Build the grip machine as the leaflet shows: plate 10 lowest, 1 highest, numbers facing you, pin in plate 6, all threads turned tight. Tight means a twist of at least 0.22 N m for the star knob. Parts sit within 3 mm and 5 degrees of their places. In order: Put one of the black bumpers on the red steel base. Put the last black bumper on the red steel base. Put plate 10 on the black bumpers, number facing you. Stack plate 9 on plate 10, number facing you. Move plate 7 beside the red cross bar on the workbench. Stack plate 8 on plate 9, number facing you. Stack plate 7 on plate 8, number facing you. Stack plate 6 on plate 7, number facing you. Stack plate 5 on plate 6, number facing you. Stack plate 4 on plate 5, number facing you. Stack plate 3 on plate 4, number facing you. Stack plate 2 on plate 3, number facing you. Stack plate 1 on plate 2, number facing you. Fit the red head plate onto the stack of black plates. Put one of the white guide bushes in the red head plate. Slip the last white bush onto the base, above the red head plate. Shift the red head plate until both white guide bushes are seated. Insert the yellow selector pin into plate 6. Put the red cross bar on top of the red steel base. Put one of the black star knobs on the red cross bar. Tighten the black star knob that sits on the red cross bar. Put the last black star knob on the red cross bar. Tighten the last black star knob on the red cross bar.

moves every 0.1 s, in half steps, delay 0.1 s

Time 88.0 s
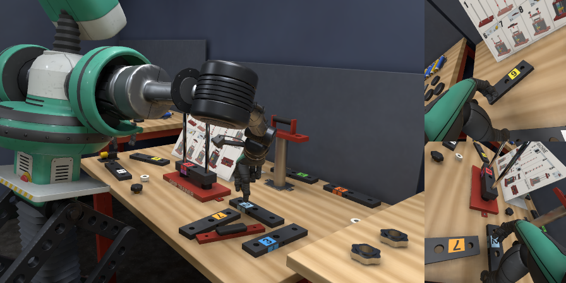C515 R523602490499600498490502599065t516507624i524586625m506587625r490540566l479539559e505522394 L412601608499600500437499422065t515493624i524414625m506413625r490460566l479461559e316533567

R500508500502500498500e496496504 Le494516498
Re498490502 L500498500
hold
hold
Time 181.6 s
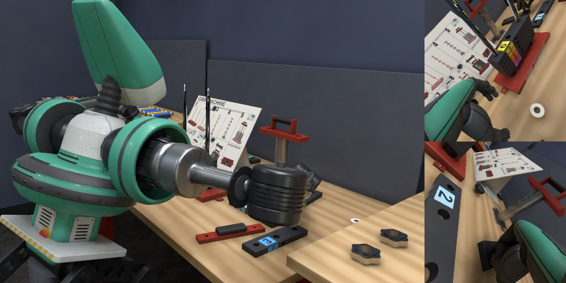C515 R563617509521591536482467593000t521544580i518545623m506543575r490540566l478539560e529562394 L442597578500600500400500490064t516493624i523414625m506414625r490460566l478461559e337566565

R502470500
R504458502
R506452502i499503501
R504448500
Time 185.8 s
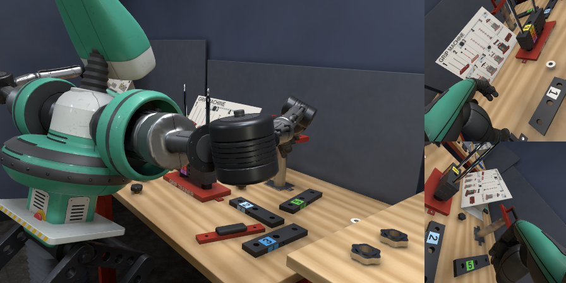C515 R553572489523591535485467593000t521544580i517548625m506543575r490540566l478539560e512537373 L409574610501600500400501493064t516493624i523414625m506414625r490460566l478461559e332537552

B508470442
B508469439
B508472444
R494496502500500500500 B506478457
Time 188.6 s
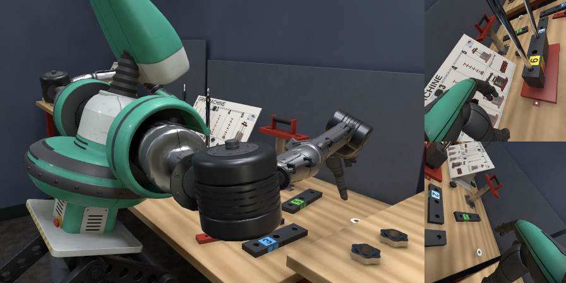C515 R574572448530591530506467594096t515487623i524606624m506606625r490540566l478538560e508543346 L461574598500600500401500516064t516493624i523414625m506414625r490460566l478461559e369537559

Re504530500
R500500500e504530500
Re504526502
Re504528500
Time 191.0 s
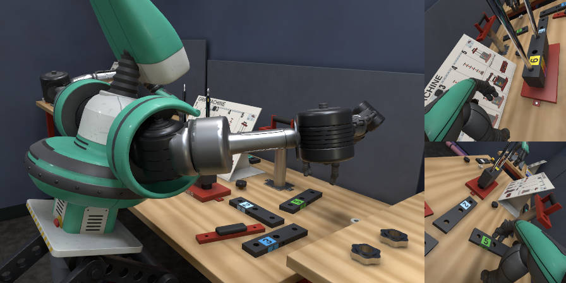C515 R579591501499600503432498573065t515507624i524588626m506587625r490540566l479539560e552540416 L461574598500600500401500516064t516493624i523414625m506414625r490460566l478461559e369537559

R497558598494486498500
R497556588
R498544564
R498530542500502498500
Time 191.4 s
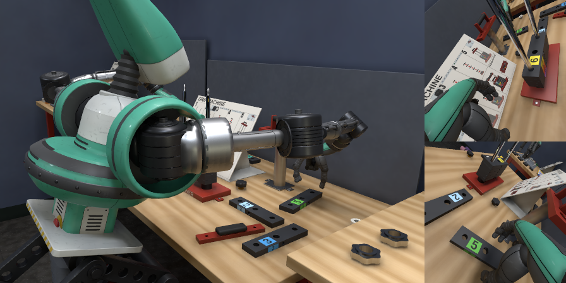C515 R578602519499600500427500568066t515507624i524588626m506587625r490540566l479539560e546548442 L461574598500600500401500516064t516493624i523414625m506414625r490460566l478461559e369537559

R501514520
hold
hold
hold
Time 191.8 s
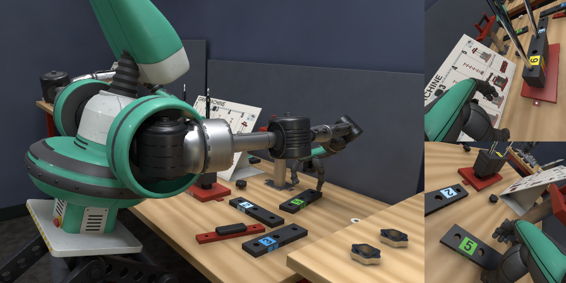C515 R579604521500600500427500569066t515507624i524588626m506587625r490540566l479539560e544550446 L461574598500600500401500516064t516493624i523414625m506414625r490460566l478461559e369537559

hold
hold
R502500498
R504500498
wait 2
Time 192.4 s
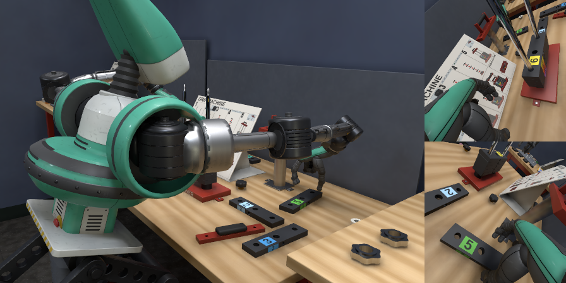C515 R579604521500600500428500569066t515507624i524588626m506587625r490540566l479539560e544550447 L461574598500600500401500516064t516493624i523414625m506414625r490460566l478461559e369537559

hold
R494508500
R490522501t500503500i500498500m500497500
R488536501t500505500i500496500m500495500e503506490
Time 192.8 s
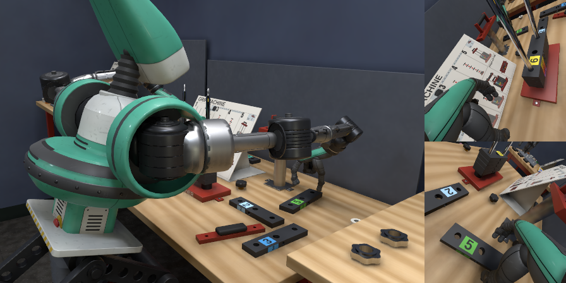C515 R578606521500600500427500569064t515507624i524587626m506587625r490540566l479539560e545551446 L461574598500600500401500516064t516493624i523414625m506414625r490460566l478461559e369537559

R488544501i500496500m500495500e502510492
R490542499t500505500i500495500m500495500
R492536496t500504500i500495500m500495500
R496524496t500504500i500495500m500495500
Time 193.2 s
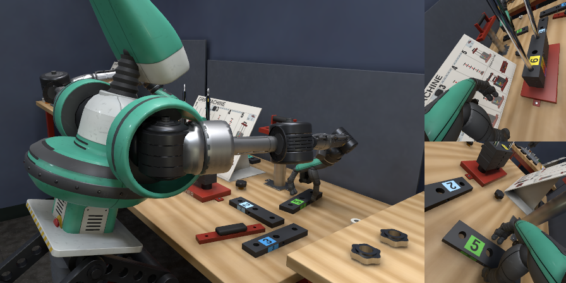C515 R576615521500600500428500569052t515513624i524581626m506580625r490540566l479539560e545553444 L461574598500600500401500516064t516493624i523414625m506414625r490460566l478461559e369537559

R498514498t500504500i500495500m501500500
R500508498t500504500i500501500
Rt500504500i500501500
Rt500499500i500499500
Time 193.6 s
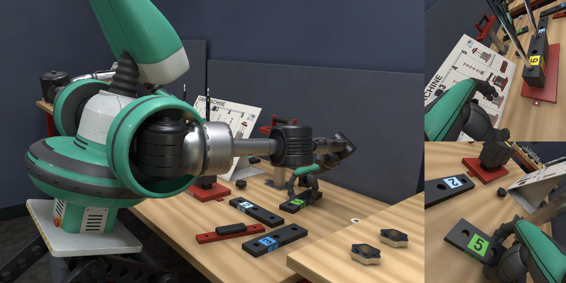C515 R576617521500600500428500569048t515517624i524581626m507581625r490540566l479539560e545554444 L461574598500600500401500516064t516493624i523414625m506414625r490460566l478461559e369537559

Rt500511498i499492499m499493499r500500499l500500499
Rt502525494i499485498m499486497r500500497l500500497
Rt503534489i498481496m499482495
Rr500500497l501500497
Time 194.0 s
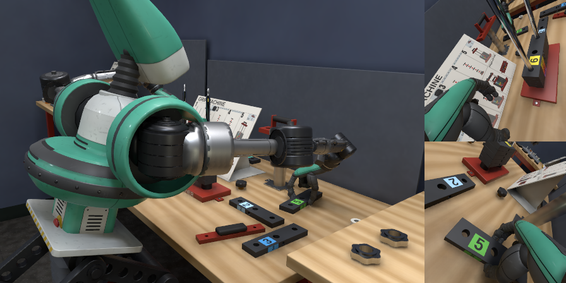C515 R576617521500600500427500569043t515520624i524578625m506579625r490540564l479540557e545554444 L461574598500600500401500516064t516493624i523414625m506414625r490460566l478461559e369537559

Rt503533489i498480496m500482495r500500497
Rl501501498
Rr500500497l500500498
hold
Rm499482495r500501497l500500498
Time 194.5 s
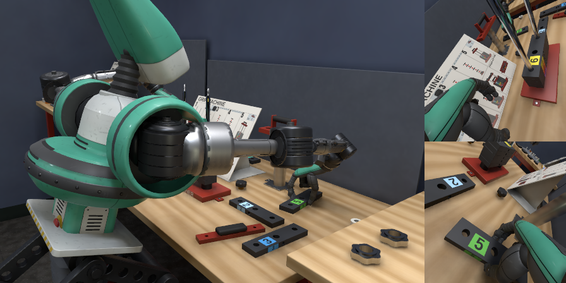C515 R576617521500600500428500569043t515521624i524578625m507578625r490540559l479540554e545555444 L461574598500600500401500516064t516493624i523414625m506414625r490460566l478461559e369537559

hold
hold
R500490500r500501498l500501499
R502480500
R502466498
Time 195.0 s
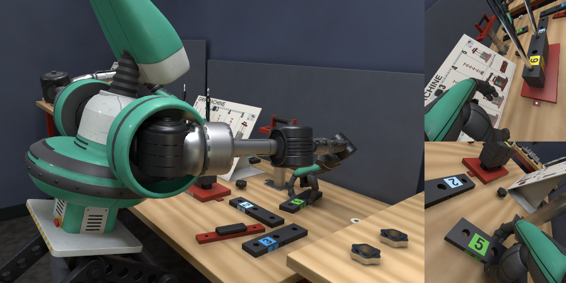C515 R576616521500600500428500569043t515521624i523578625m507578625r490541557l478541552e545554444 L461574598500600500401500516064t516493624i523414625m506414625r490460566l478461559e369537559

R502448498500502500500r500501499l500501499
R507432490502506500500
R515414483502512498500
R523404473500516498500e516446455
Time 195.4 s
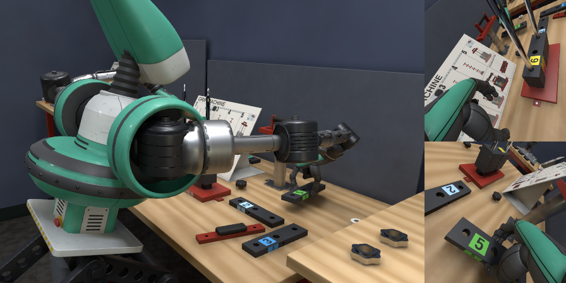C515 R578605519500600500431500572043t515521624i523578625m506578625r490542556l478542551e548548439 L461574598500600500401500516064t516493624i523414625m506414625r490460566l478461559e369537559

R522398467500520500500e513442451
R518394461500524500500e513442439
R510388459500528500500e510444433
R500384460500530500500e504442432
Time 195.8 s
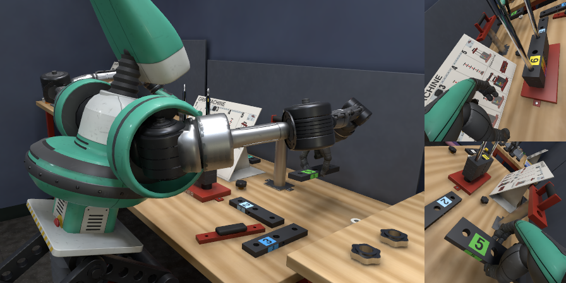C515 R582585511500600500444501583043t515521624i523578625m506578625r490542556l478542551e550537426 L461574598500600500401500516064t516493624i523414625m506414625r490460566l478461559e369537559

R490380462500528500500e494440432
R478380467500526500500e493444440
R471380474500526500500e483442447
R463382478500526500500e482446455
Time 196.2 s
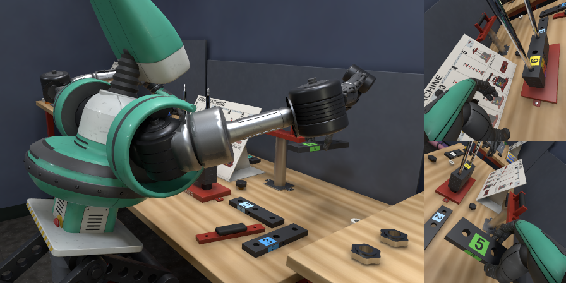C515 R578561505500600500461500592043t515521624i523578625m506578625r490542556l478542551e548525413 L461574598500600500401500516064t516493624i523414625m506414625r490460566l478461559e369537559

R457382480500526500500e478448459
R449384483500526500500e476450465
R445384487500526500500e473448475
R439388491500528500500e469448480
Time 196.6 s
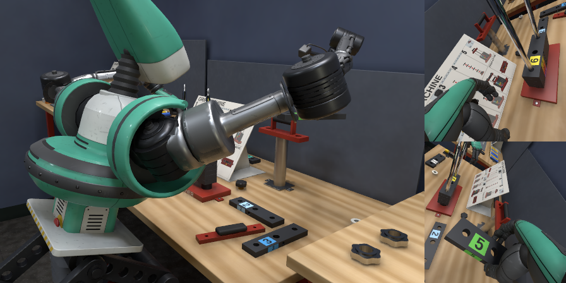C515 R568539501500600500479500598043t515521624i523578625m506578625r490542556l478542551e543514405 L461574598500600500401500516064t516493624i523414625m506414625r490460566l478461559e369537559

R436392496500528500500e471456488
R430396502500530500500e476464495
R426398506500532500500e480470507
R419406514500534500500e483472519
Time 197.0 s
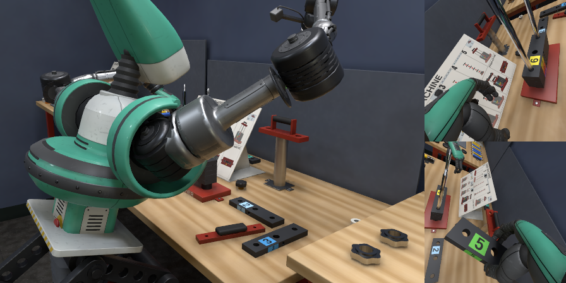C515 R554518501500600500501500600042t515521624i523578625m506578625r490542556l478542551e538506404 L461574598500600500401500516064t516493624i523414625m506414625r490460566l478461559e369537559

R413416521500536500500e482472531
R410430531500538500500e480472543
R408444541500542500500e479474555
R407464551500544500500e474470566
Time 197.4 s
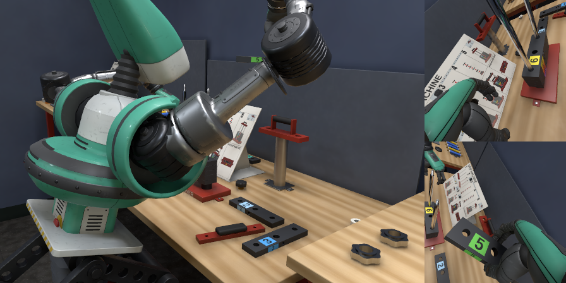C515 R536505507500600500528500596042t515521624i523578625m506578625r490542556l478542551e535501412 L461574598500600500401500516064t516493624i523414625m506414625r490460566l478461559e369537559

R405484559500546500500e464468568
R409504565500546500500e460472574
R414520569500544500500e456478579
R418536571500542500500e450480579
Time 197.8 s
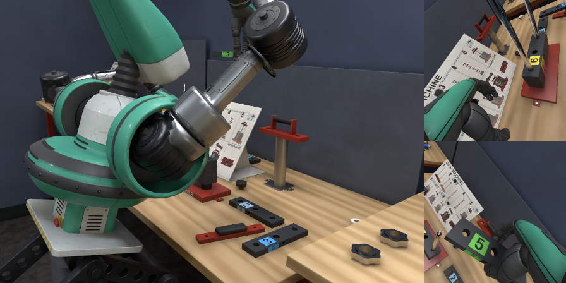C515 R517506521500600499558500582042t515521624i523578625m506578625r490542556l478542551e527495428 L461574598500600500401500516064t516493624i523414625m506414625r490460566l478461559e369537559

R420548570500540500500e442482577
R424550566500536500500e440488573
R429546560502530500500e442494569
R439540549502522500500e449500559
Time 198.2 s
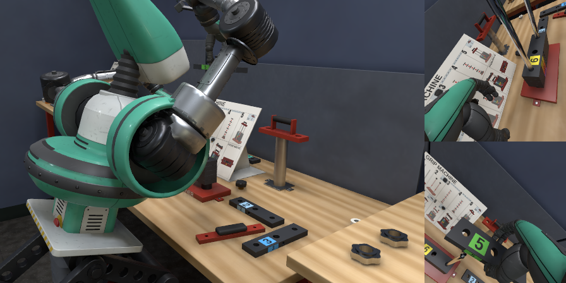C515 R501518536500600499577501564042t515521624i523578625m507578625r490542556l478542551e515493444 L461574598500600500401500516064t516493624i523414625m506414625r490460566l478461559e369537559

R450532539500514500500e458504546
R463520526500508500500e470506534
R475508515e479502519
R486500507
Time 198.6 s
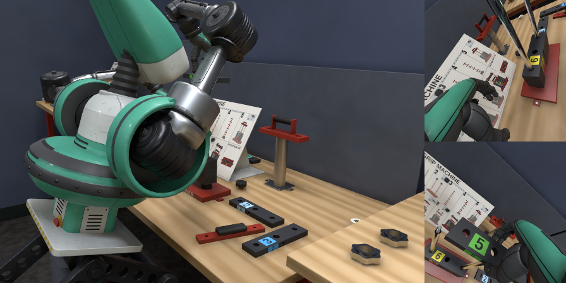C515 R493524543500600499581501558042t515521624i523578625m507578625r490542556l478542551e508494452 L461574598500600500401500516064t516493624i523414625m506414625r490460566l478461559e369537559

hold
hold
hold
hold
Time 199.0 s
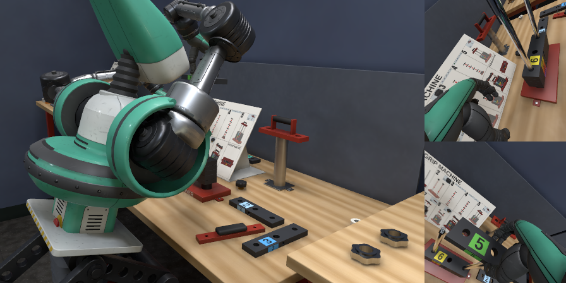C515 R493524543499600499581501558042t515521624i523578625m506578625r490542556l478542551e508493452 L461574598500600500401500516064t516493624i523414625m506414625r490460566l478461559e369537559

hold
R498492496
hold
R498492496
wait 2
Re506510506
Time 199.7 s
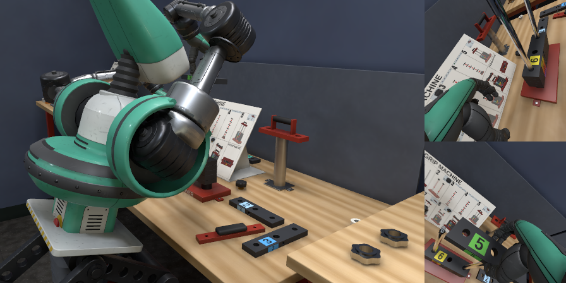C515 R493524543499600499581501559042t515521624i523578625m506578625r490542556l478542551e508493452 L461574598500600500401500516064t516493624i523414625m506414625r490460566l478461559e369537559

Re521528519
Re530542530
Re530550534
R500494498500502500500e524552535
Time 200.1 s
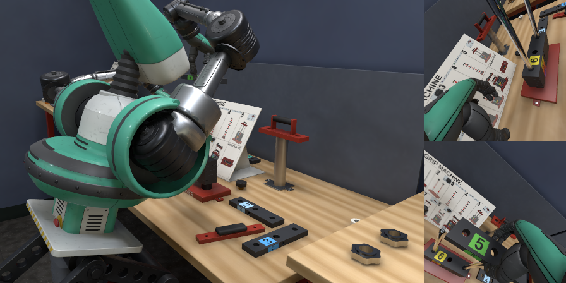C515 R493524543500600499581501559042t515521624i523578625m506578625r490542556l478542551e514501457 L461574598500600500401500516064t516493624i523414625m506414625r490460566l478461559e368537559

Re518554535
Re512550533
R498494496e510546528
hold
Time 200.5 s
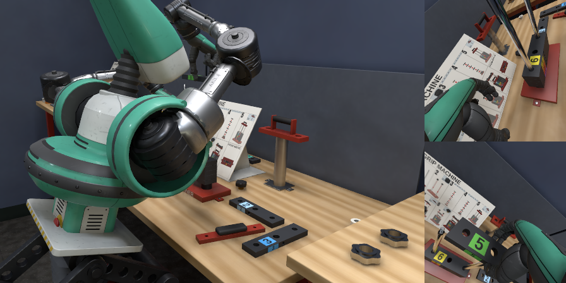C515 R493524543500600500581500558042t515521624i523578625m507578625r490542556l478542551e516508462 L461574598500600500401500516064t516493624i523414625m506414625r490460566l478461559e369537559

hold
hold
hold
R492494504
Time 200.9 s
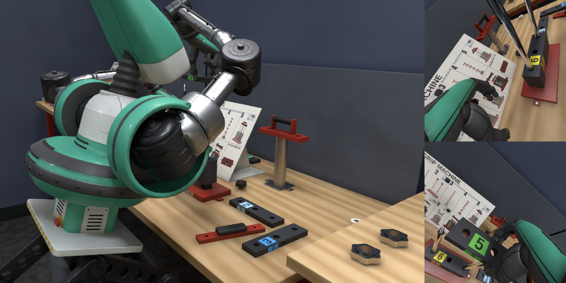C515 R493524543500600500581500558042t515521624i523578625m506578625r490542556l478542551e517511464 L461574598500600500401500516064t516493624i523414625m506414625r490460566l478461559e369537559

R485498515502498496500e484492503
R477502525504498494500t502533489m499482494r499501500e474482503
R472506532504498492500e466478502
R471506528504498494500e466478502
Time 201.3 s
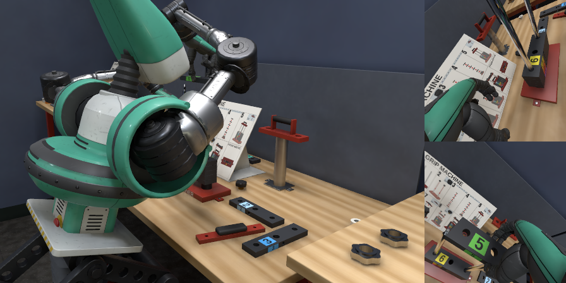C515 R490526547502600501581498559042t515521624i523578625m506578625r490543556l478542551e512508465 L461574598500600500401500516064t516493624i523414625m506414625r490460566l478461559e369537559

R477510521504498496500e476486501
R489512511504498498500e490488497
R496518502e502492492
R500520498e503490490
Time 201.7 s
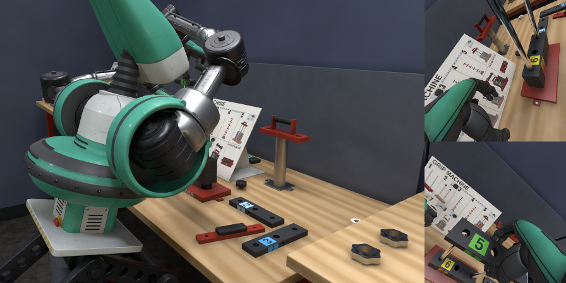C515 R486530551505600503580494560042t515521624i523578625m506578625r490543556l478542551e509506465 L461574598500600500401500516064t516493624i523414625m506414625r490460566l478461559e369537559

R500520498e501488488
R498514498e499488490
R498506498e498490492
R498500496e498492494
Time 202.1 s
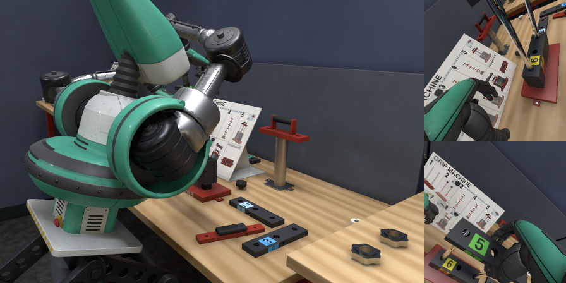C515 R486535551505600503580494560042t515521624i523578625m506578625r490543556l478542551e509504463 L461574598500600500401500516064t516493624i523414625m506414625r490460566l478461559e368537559

R500496496500500498500e500498496
R500492498e498498498
R498492498e498498500
Re498498498
